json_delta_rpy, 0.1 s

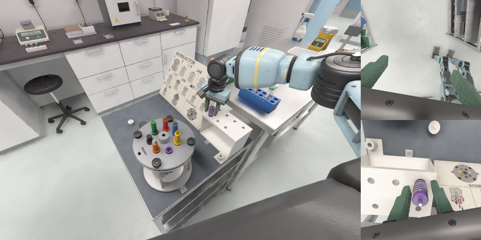R 593 -289 168, 0 0 -100, 79 61 0, 35. L 308 411 386, 0 0 -100, 0 -100 0, 110. Base. Head -16 46. Camera 157 -22 619, 67 -19 -72, -27 -96 0

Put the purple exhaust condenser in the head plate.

{"right": {"position": {"x": 0.3, "y": 0.9, "z": -1.3}}}
